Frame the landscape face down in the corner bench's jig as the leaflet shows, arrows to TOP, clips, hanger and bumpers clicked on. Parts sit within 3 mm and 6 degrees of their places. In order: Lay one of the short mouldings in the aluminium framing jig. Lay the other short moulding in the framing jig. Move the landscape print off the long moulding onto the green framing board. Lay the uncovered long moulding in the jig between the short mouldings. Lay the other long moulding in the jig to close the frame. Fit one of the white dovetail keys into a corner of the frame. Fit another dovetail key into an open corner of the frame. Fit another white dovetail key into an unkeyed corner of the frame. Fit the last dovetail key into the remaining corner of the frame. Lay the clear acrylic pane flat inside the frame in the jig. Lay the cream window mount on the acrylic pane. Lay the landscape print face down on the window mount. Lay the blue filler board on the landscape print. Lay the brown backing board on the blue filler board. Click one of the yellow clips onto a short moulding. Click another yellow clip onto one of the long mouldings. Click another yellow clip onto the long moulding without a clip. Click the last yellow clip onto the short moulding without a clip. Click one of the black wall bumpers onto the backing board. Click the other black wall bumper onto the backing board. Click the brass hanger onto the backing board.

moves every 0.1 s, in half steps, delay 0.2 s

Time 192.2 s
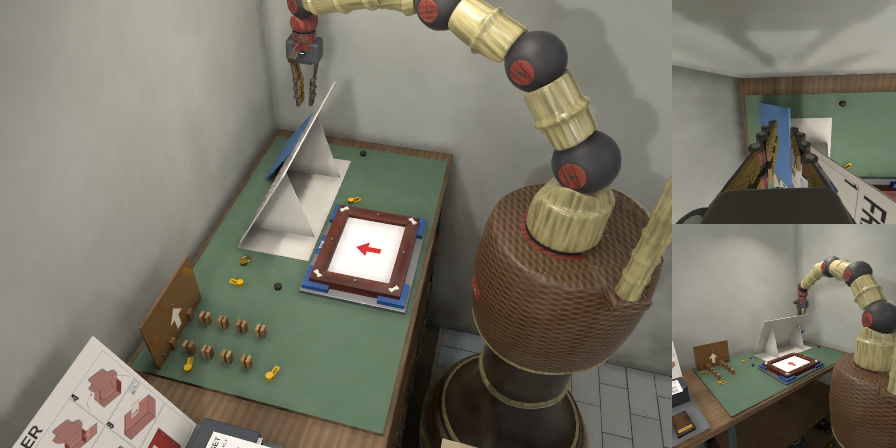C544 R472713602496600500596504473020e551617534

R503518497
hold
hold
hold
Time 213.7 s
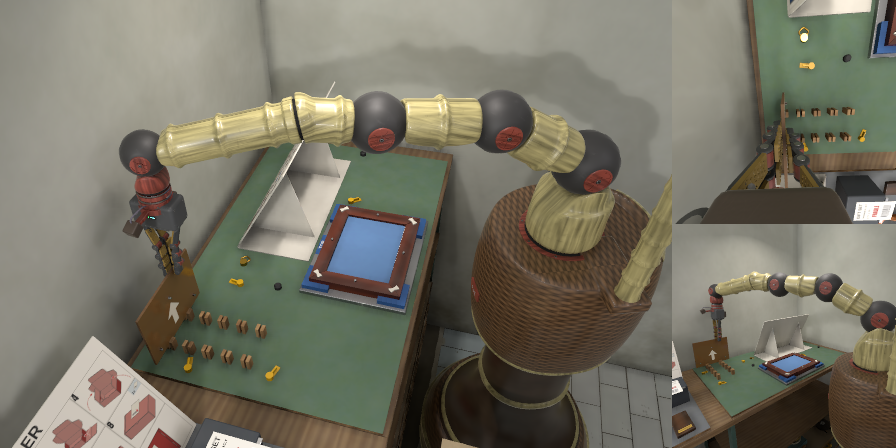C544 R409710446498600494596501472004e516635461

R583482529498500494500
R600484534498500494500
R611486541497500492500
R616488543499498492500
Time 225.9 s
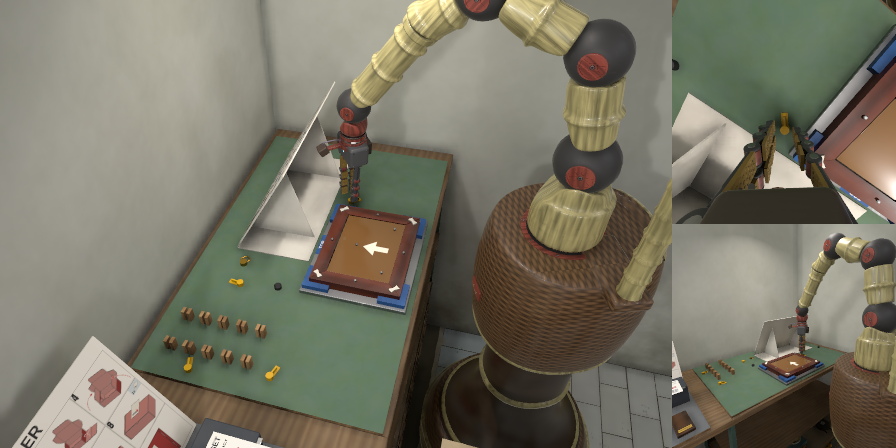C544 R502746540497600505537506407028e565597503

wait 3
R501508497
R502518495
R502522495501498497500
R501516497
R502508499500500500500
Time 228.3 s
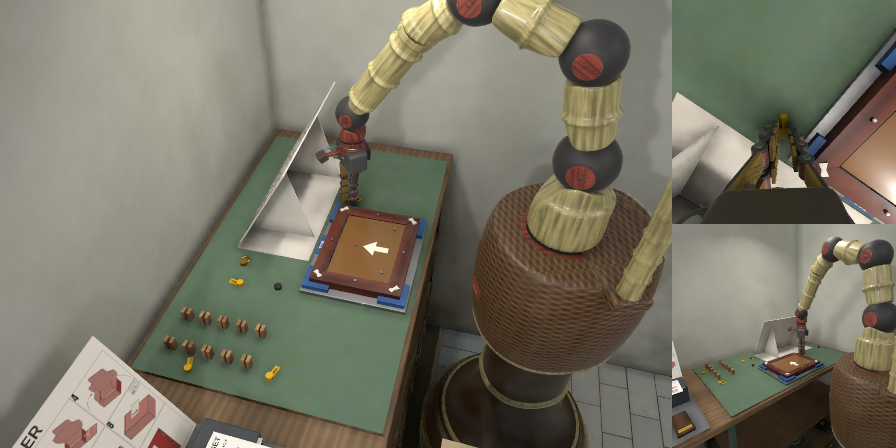C544 R502751540498600505537506407014e562600504

R547438477501496502500
R570436464500492500500
R581434449499490498500
R579436437499486496500
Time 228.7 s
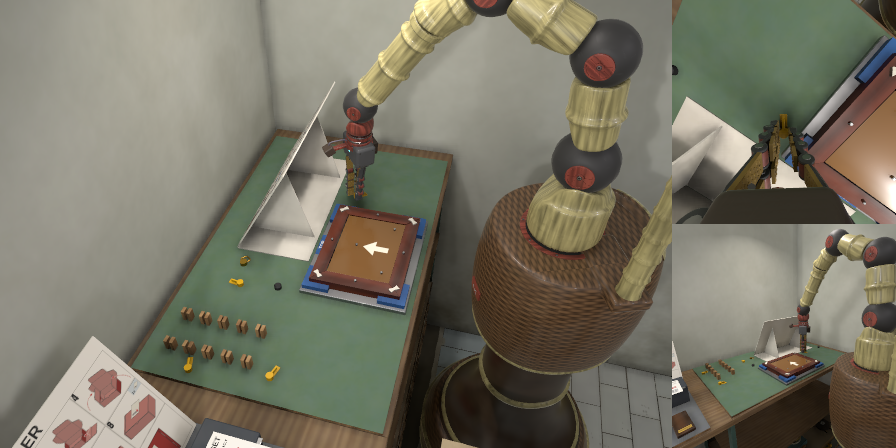C544 R510741536497600506540507408014e572591499

R566448418498478494500
R549462401498470494500
R529478387496464495500
R514488382497462497500
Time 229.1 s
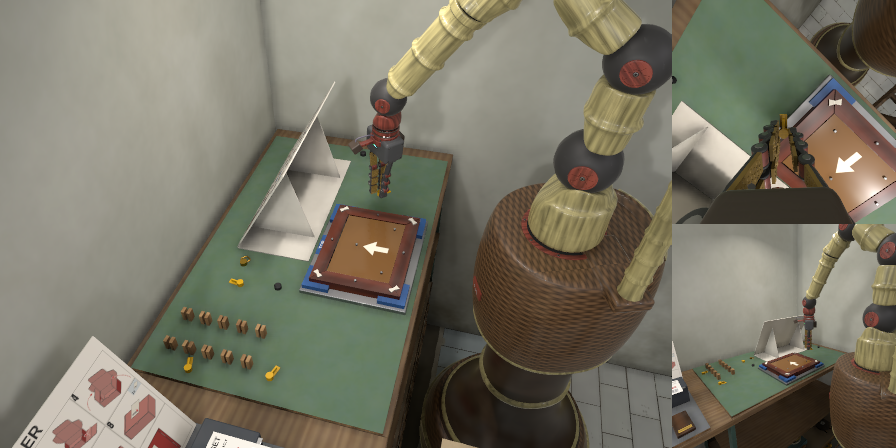C544 R523731521498600505552506415014e586581488

R507496378497460497500
R502498378495458498500
R494498379495458498500
R480498382495458498500
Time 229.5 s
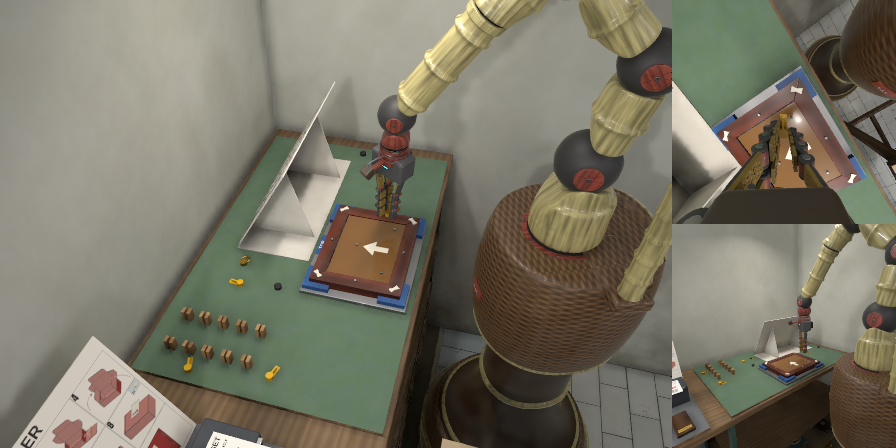C544 R525729497499600504573504432014e591579479

R458498390495458498500
R438498399495460498500
R424498413495464498500
R424500426495470498500
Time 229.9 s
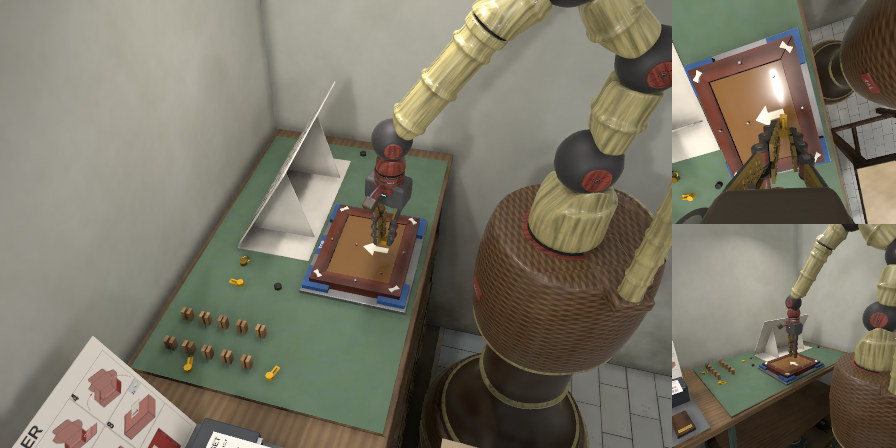C544 R518729475500600503589502455014e586580473

R438510446496476499500
R459518464496484501500
R481524483
R494522496
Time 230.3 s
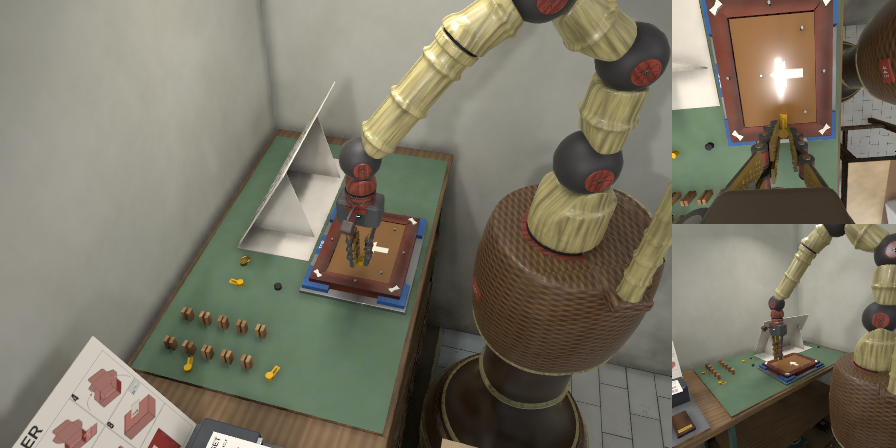C544 R505731463501600501596499471014e575584468

R501514502
R501506502
hold
hold
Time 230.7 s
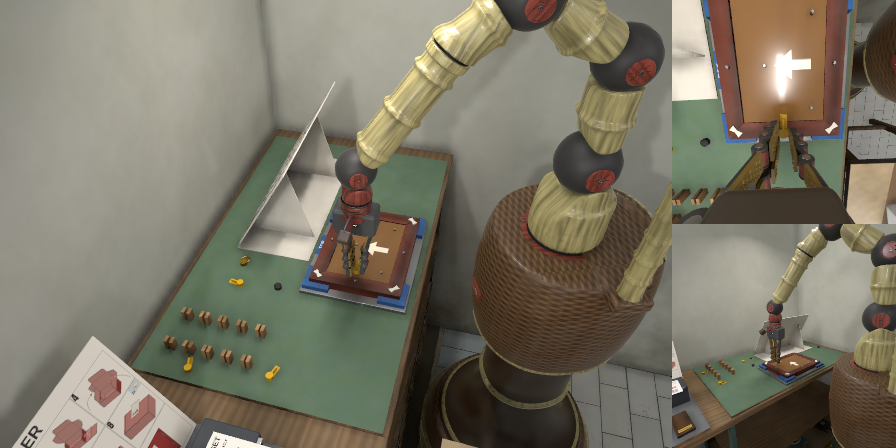C544 R504735462500600500596500472014e572586468

hold
hold
hold
R502496506
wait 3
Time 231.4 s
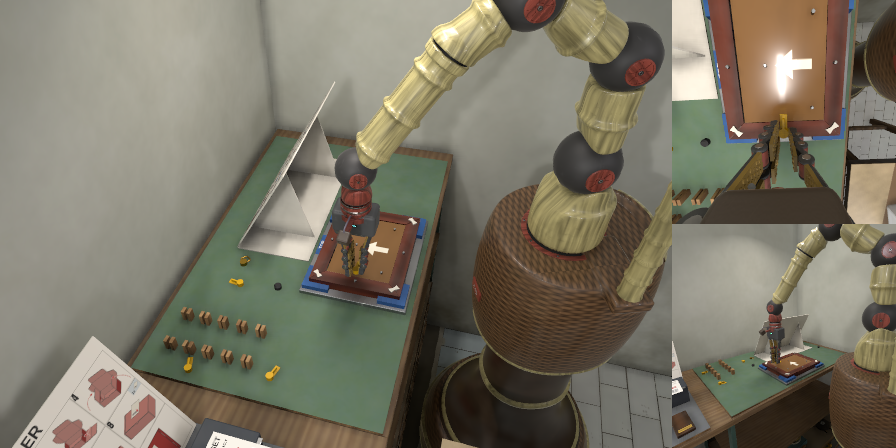C544 R504735463500600500596500472014e572586468

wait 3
R501506496500496500500
R501516491499494503500
R501520491
R501516496
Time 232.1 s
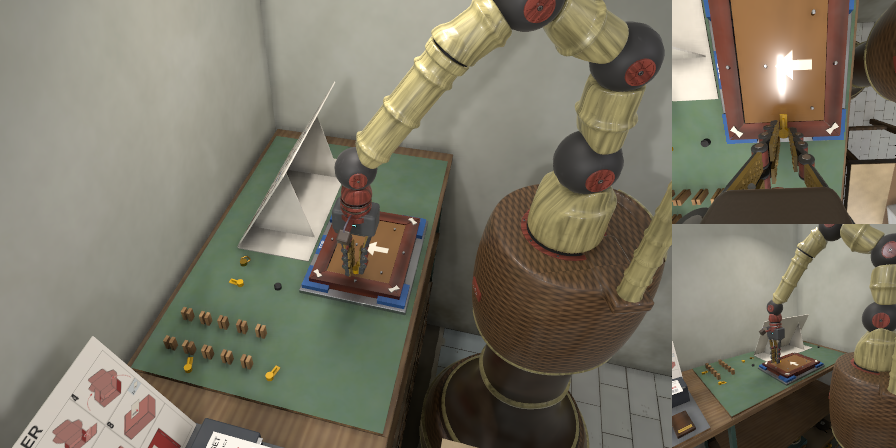C544 R504736462500600500596500473014e571587468

R500510500
R503506501
R503504503
R503504503
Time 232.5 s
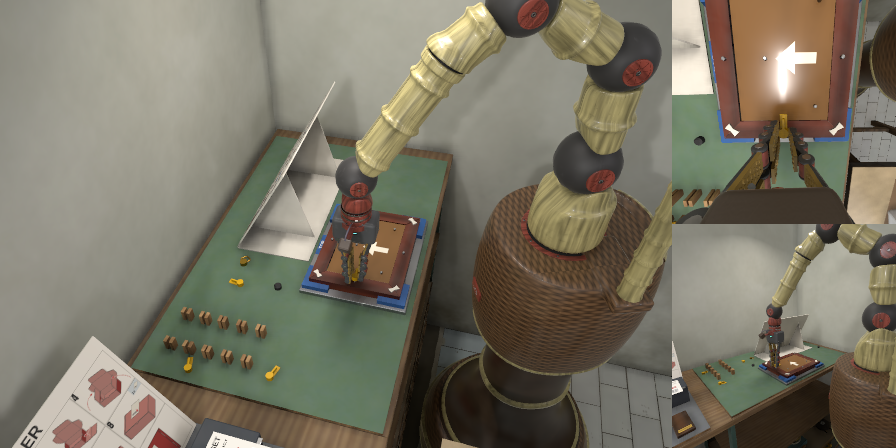C544 R503740461499600500597501474014e569588467

R501504502
R501504502
R503504501
hold
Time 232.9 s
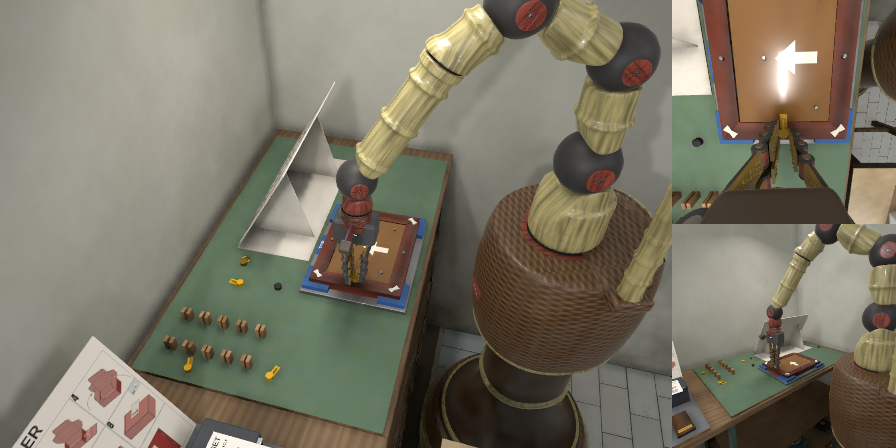C544 R504741461499600500597501474014e569589467

hold
R503504501
R505510502
R505516502
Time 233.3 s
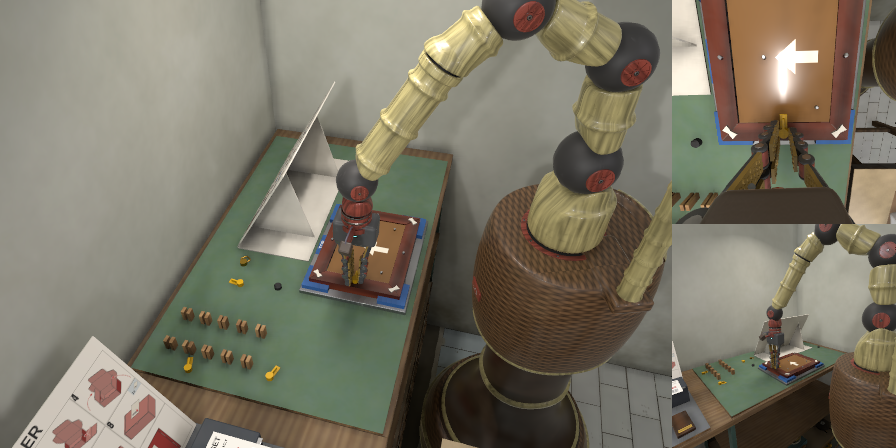C544 R504741461499600500597501474014e568589467

R507522502
R507524502
R507526502
R507526502
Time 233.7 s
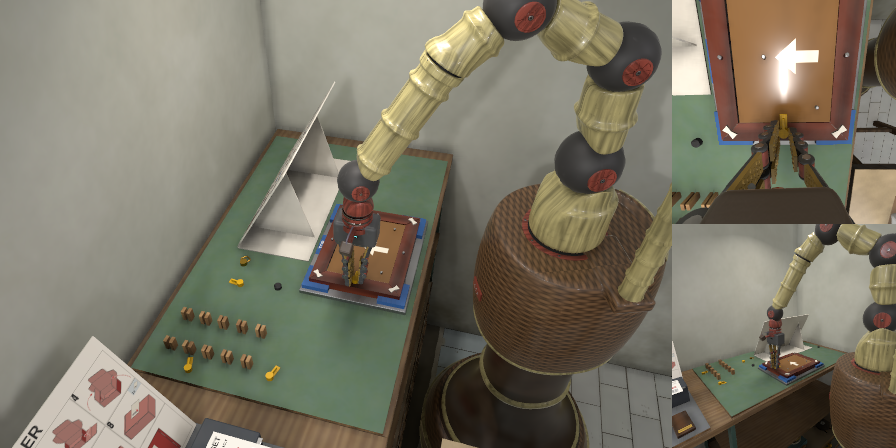C544 R504742461498600500597502474014e568589467

hold
hold
R504512501
R503500501499500498510
R503496501
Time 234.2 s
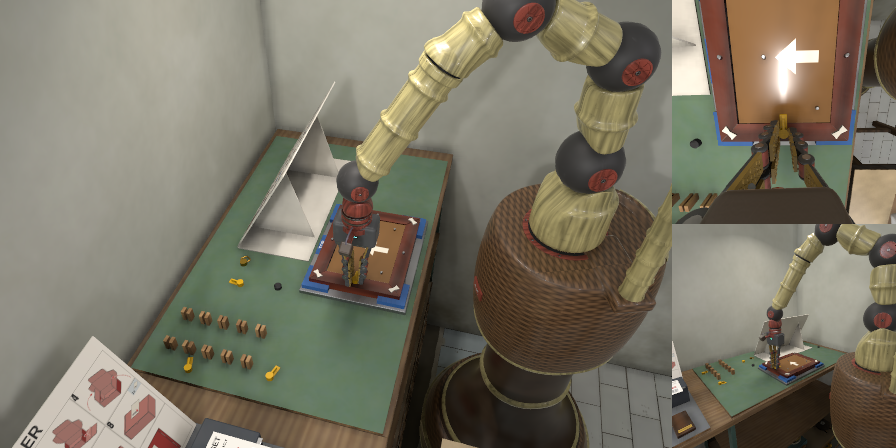C544 R504742461499600500597501474014e567590467

hold
hold
hold
hold
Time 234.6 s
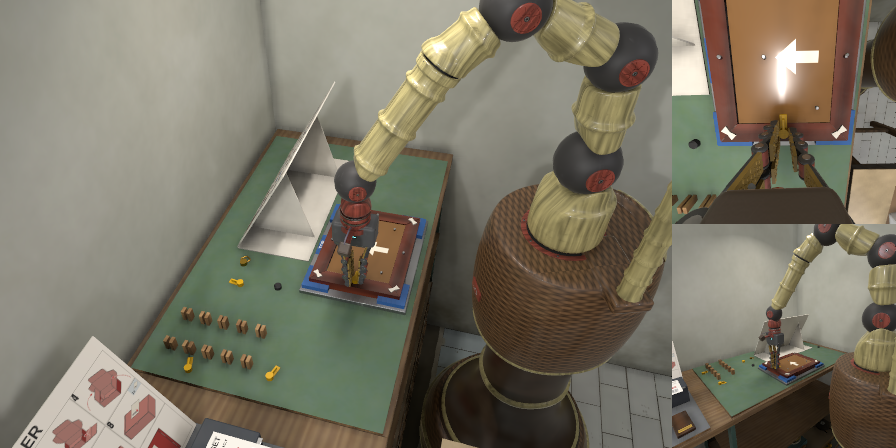C544 R504742461500600500597500474014e568589467

hold
hold
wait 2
R496478499500500500504
R487460494500498500500
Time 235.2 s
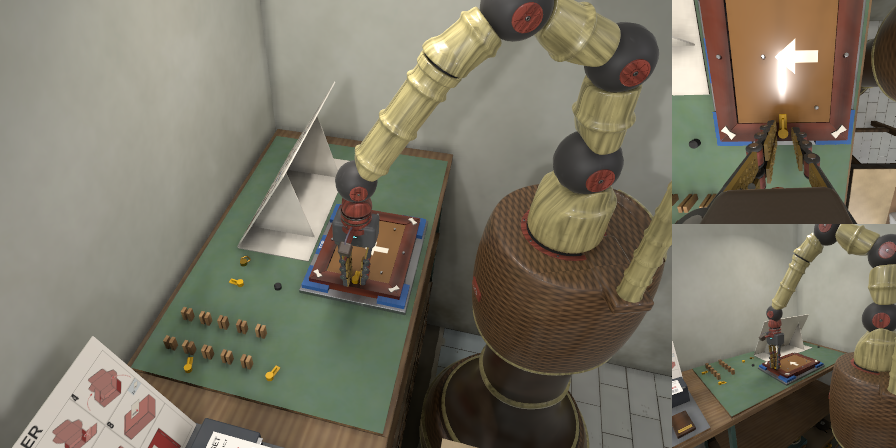C544 R504742461500600500597500474024e568589467

R455462476501496502500
R429482458500492500500
R404496446500490500500
R395500440500490500500
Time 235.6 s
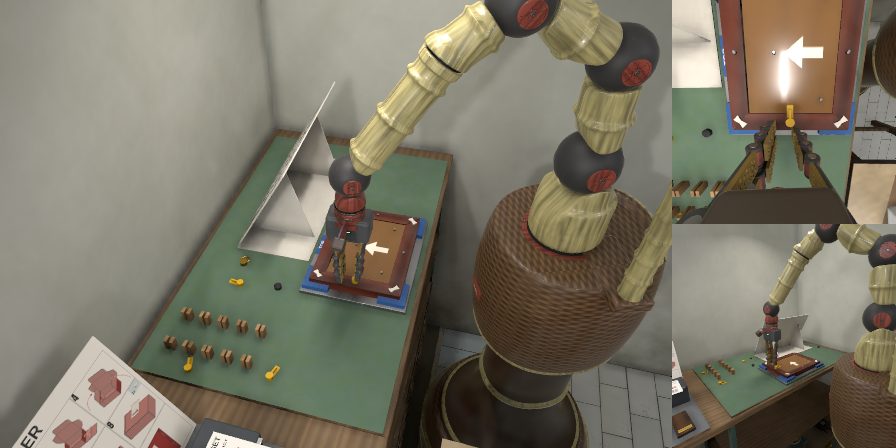C544 R496736457499600500597501477028e566589465

R395498440500490500500
R397494440498488501500
R398494442499488503500
R396496442499488503500
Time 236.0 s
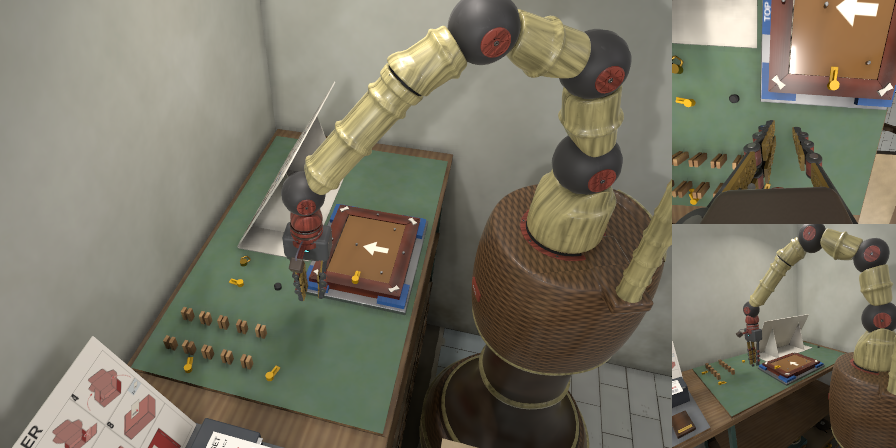C544 R474737444501600500599499484028e552597459

R395498440499490503500
R393498441499490503500
R395498440499490503500
R396500442499488503500
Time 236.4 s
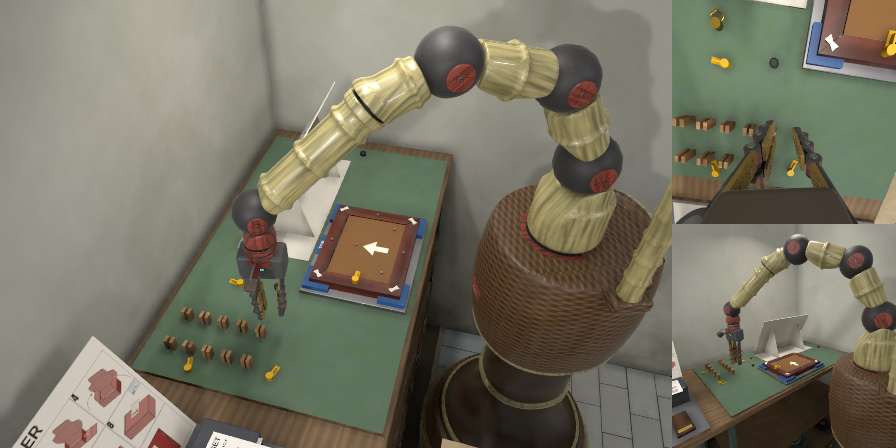C544 R453737432500600500600500492028e539609452

R398504443499490503500
R403510444498490501500
R415510452499492503500
R429510462499492503500
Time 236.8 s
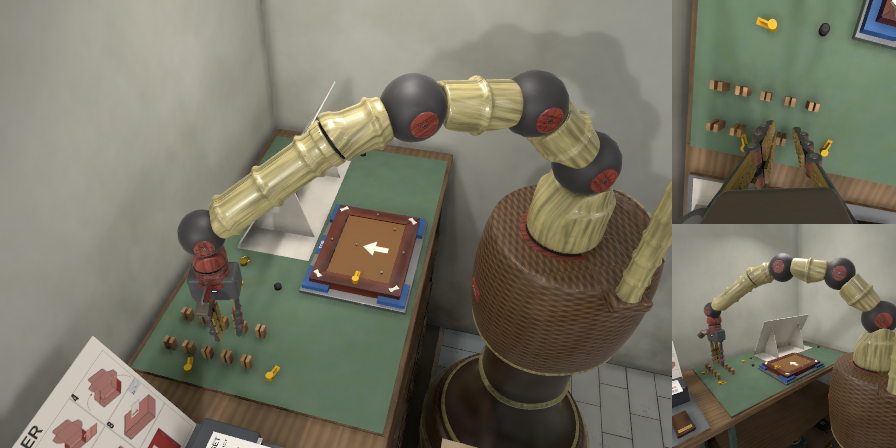C544 R431738420501600500600499499028e525627446

R439506467499494503500
R451510471499494503500
R459520476499496503500
R476526486
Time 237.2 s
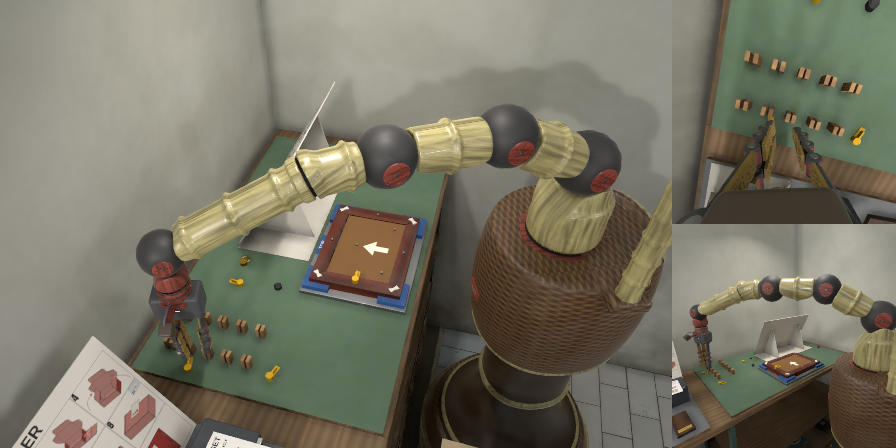C544 R418741412501600500600499504028e517647441

R492528495
R503518501
R508506505499498503500
R508498505
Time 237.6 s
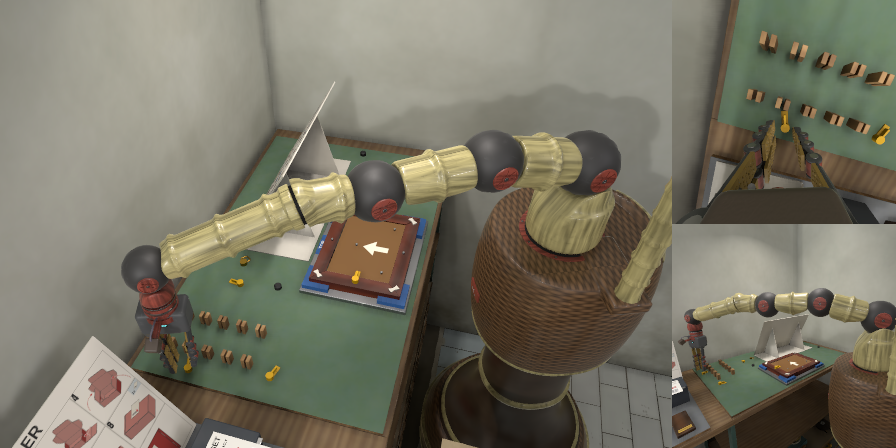C544 R413747410500600500600500505028e514659440

hold
Re492552496
hold
hold
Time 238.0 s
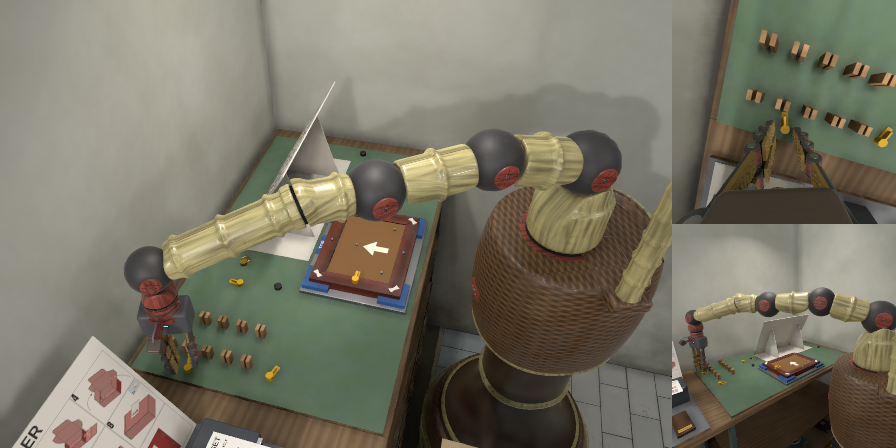C544 R413747410500600500600500506028e514659440

hold
R508494504500500500500
hold
hold
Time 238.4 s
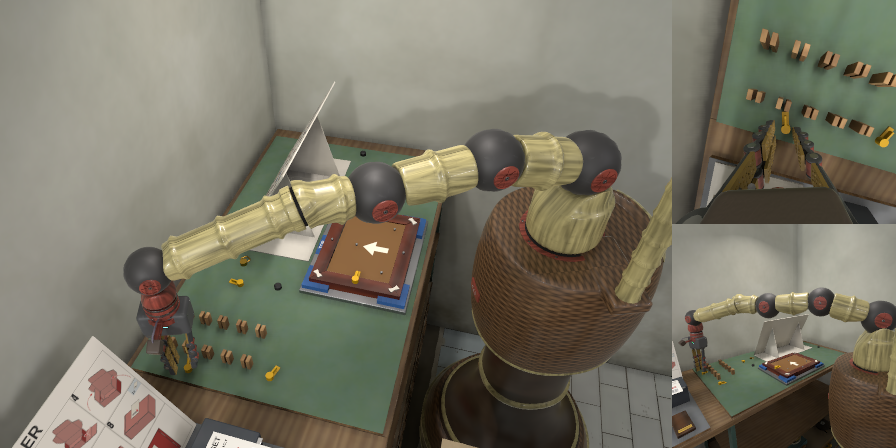C544 R413747410500600500600500506028e514660440

R510496505
hold
hold
hold
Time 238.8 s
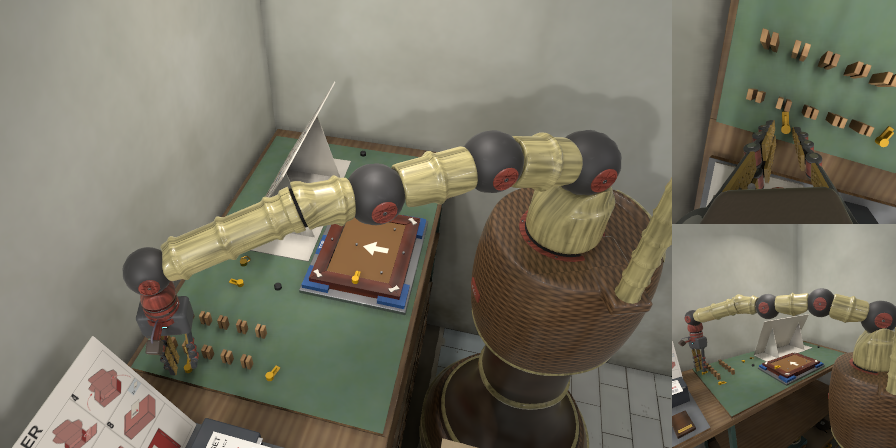C544 R413747410500600500600500506028e514660440

hold
hold
R512494504
R515494505
hold
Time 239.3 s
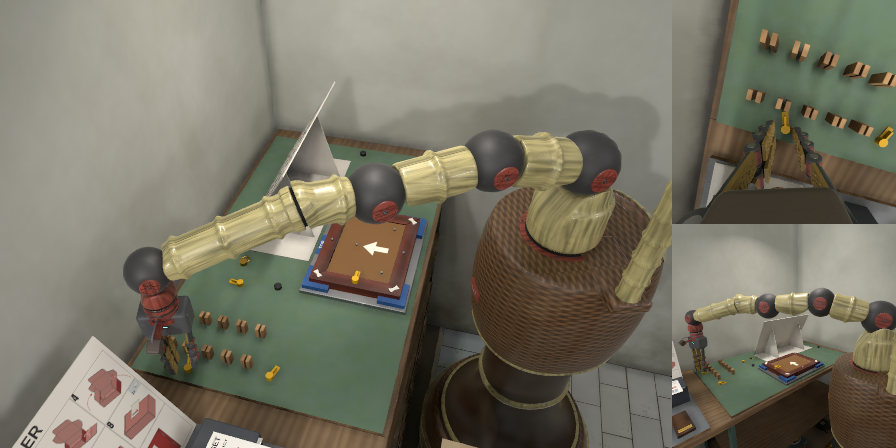C544 R414747410500600500600500506028e514659440

hold
hold
hold
R506508504
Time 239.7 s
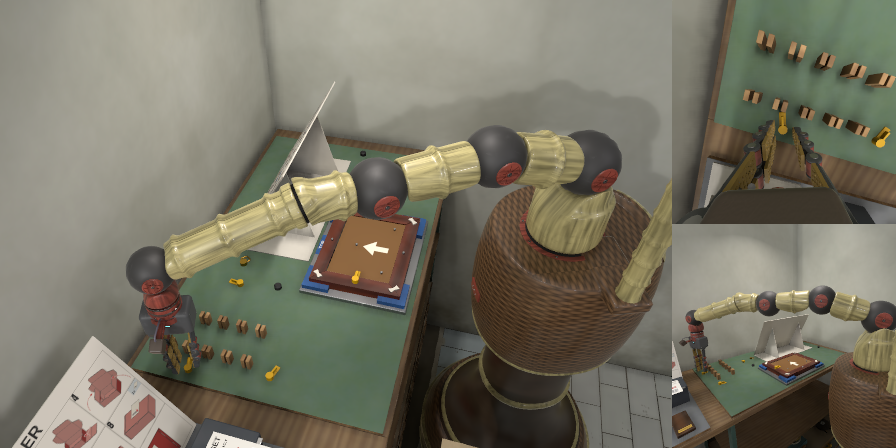C544 R414747410500600500600500506028e515658440

R506518504
R506524504
R506518504
hold
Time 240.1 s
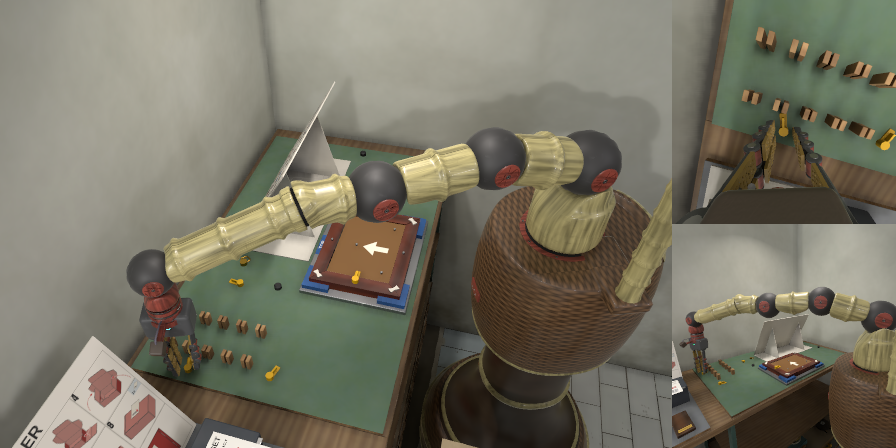C544 R414750410500600500600500506028e514661440

hold
hold
R510496503500500500472
hold
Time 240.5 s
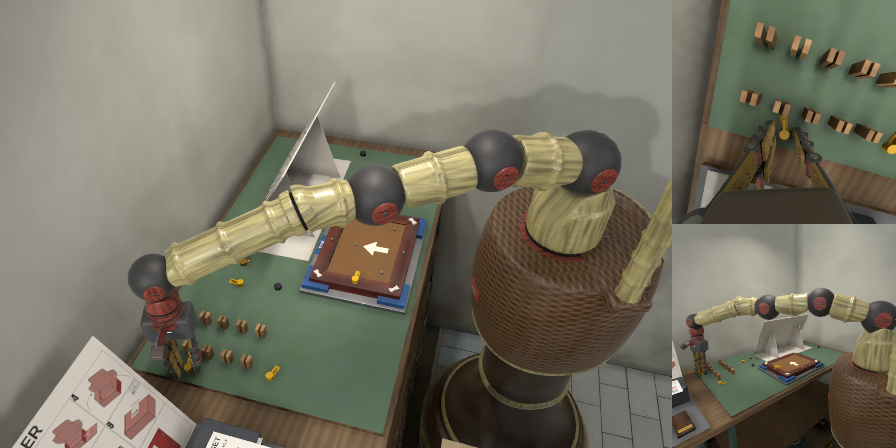C544 R414751410500600500600500506028e514661440

hold
hold
hold
hold
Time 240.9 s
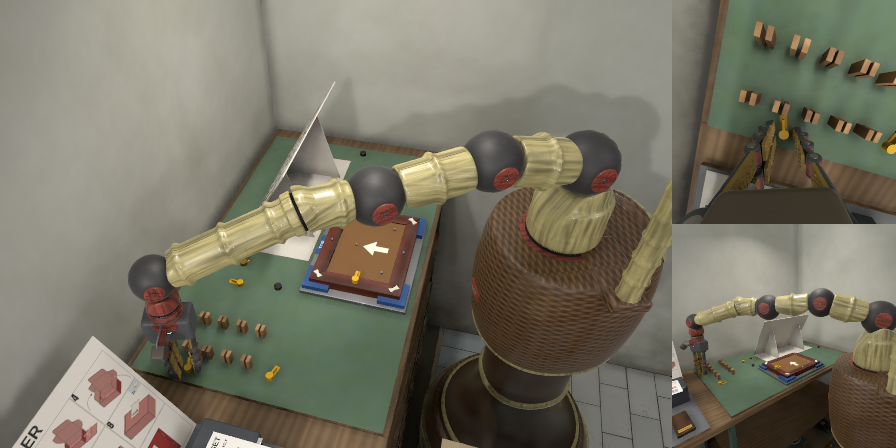C544 R414752410500600500600500506026e514662440

hold
hold
hold
hold
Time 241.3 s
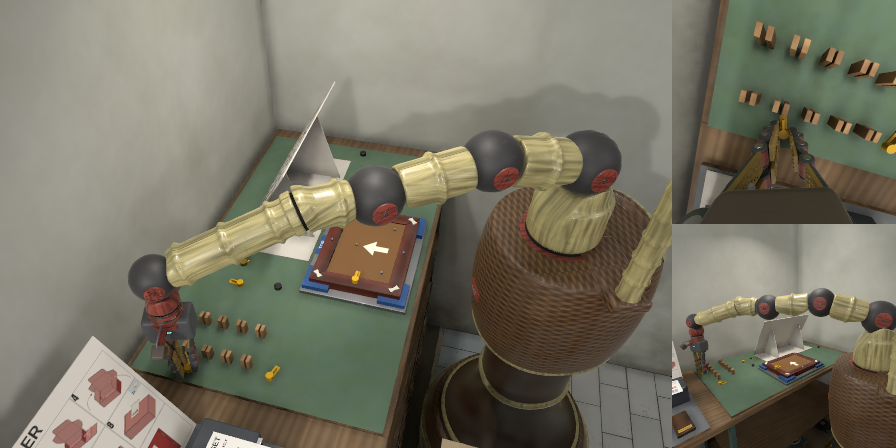C544 R414752410500600500600500506014e514661440

hold
hold
R508472505
R511444507
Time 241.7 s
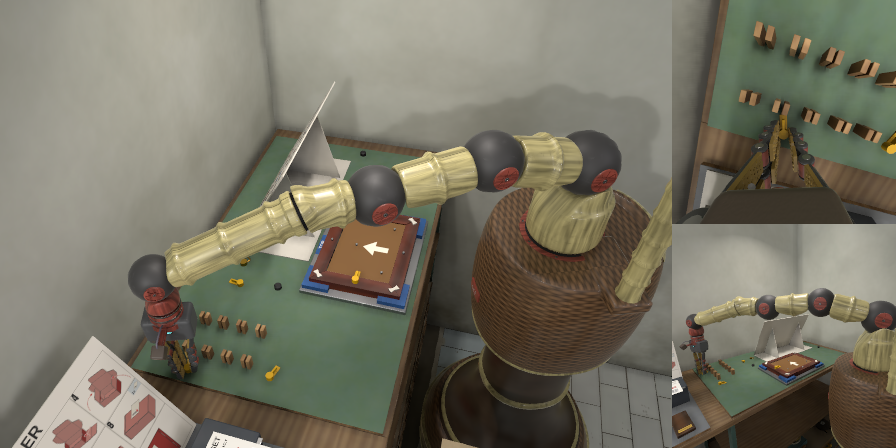C544 R414752410500600500600500506013e514661440

R514404508
R519384510500498500500
R519370512500496500500
R519372512500496500500
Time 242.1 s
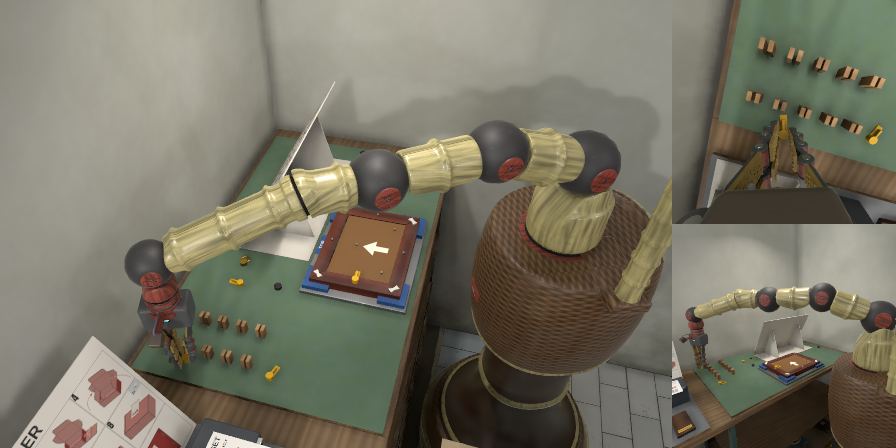C544 R415737411500600500600500506013e516648441

R517370511500496500500
R517370511499496498500
R519370510499496498500
R519370510501496497500
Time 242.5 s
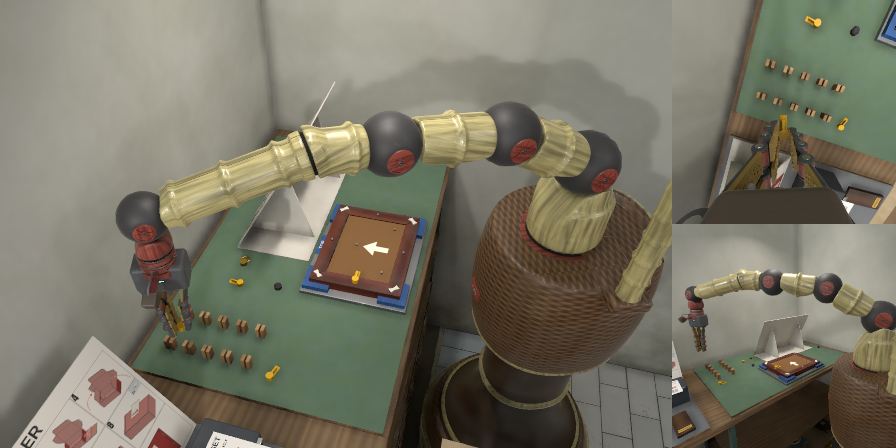C544 R418711413499600500600501509013e520632443

R519368510502496499500
R519370512500496500500
R522372513500496500500
R528374518500494500500
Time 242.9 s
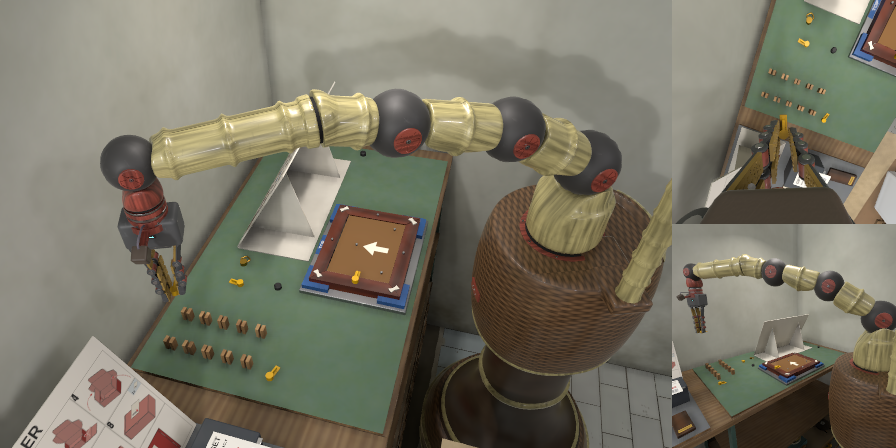C544 R421686414500600500599500512013e523624444

R538392522499490498500
R550410531499488498500e524448513
R558428536500486500500e541420519
R564444541500484500500e555414522
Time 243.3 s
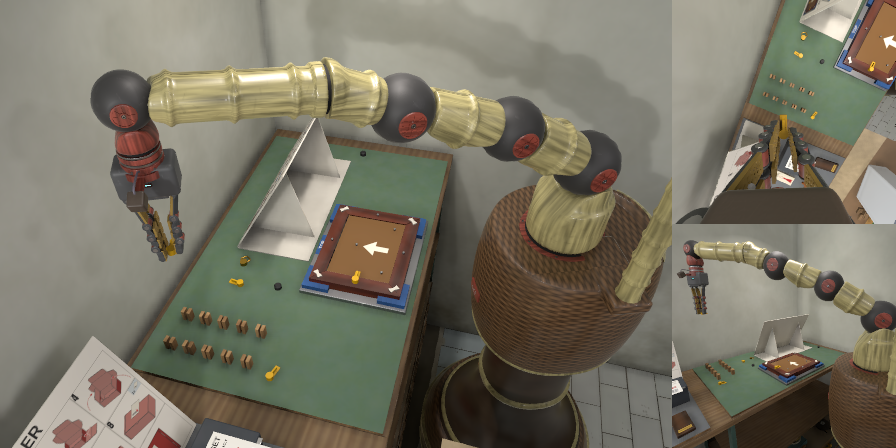C544 R426664417500600500598500518013e527615446

R568462541500482500500
R570474545500480500500
R581484551502476499500
R594492559502472499500
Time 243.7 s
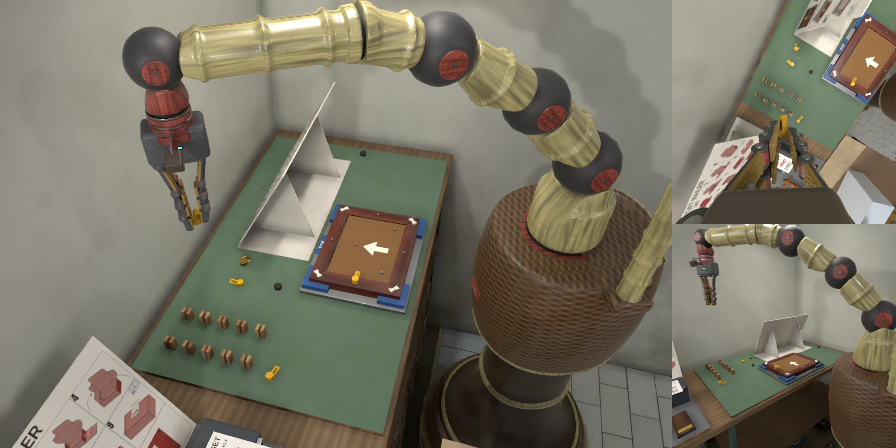C544 R439656425499600500595501530013e542594452

R605494566499470498500
R611492570499468498500
R612494572501468497500
R609496571502468499500
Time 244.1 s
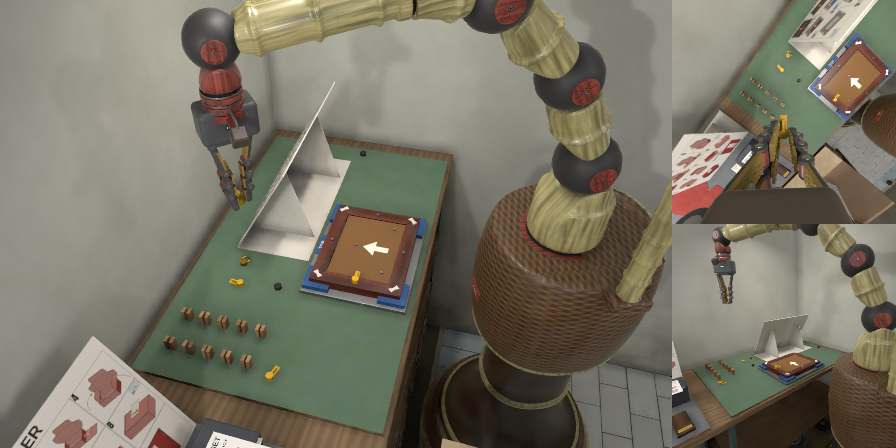C544 R458655437499600499587501549013e563577460

R608498569501468497500
R608498569501466497500
R609498571501466497500
R609494571502468499500
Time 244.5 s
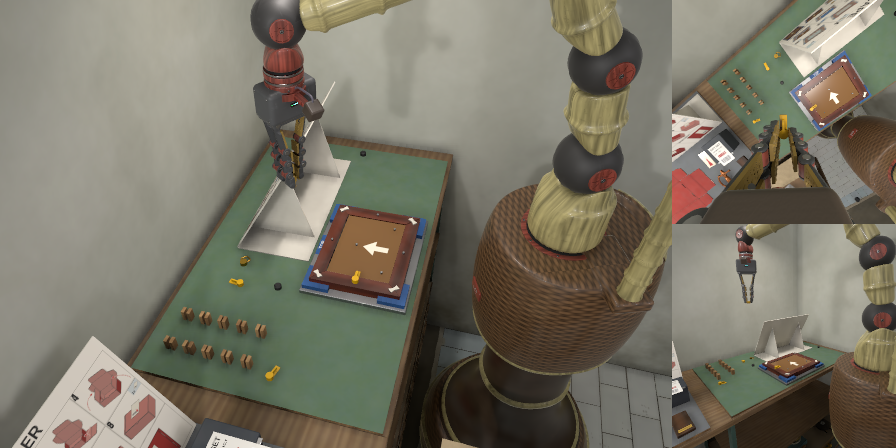C544 R480655451499600500574501567013e584568467

R611496570501468497500
R608496569501468497500
R608502569501468497500
R606510568501468497500
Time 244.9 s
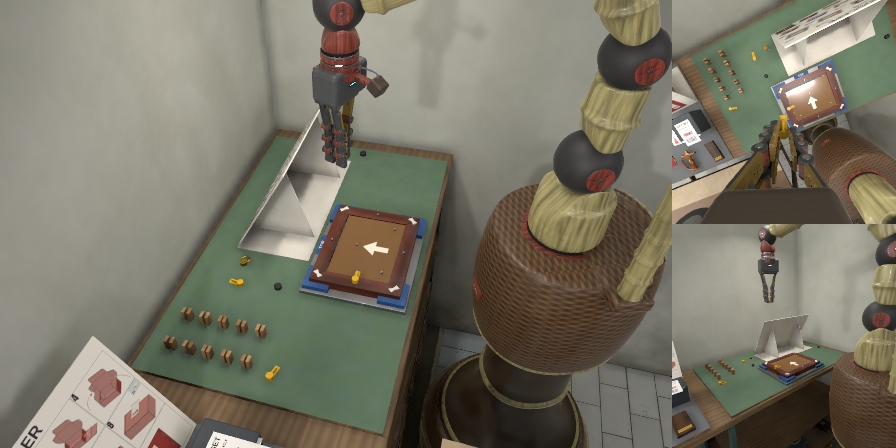C544 R502655464499600499557501582013e605563471

R599532566501470497500
R588556560501474497500
R568586546502480499500
R548606532502486499500
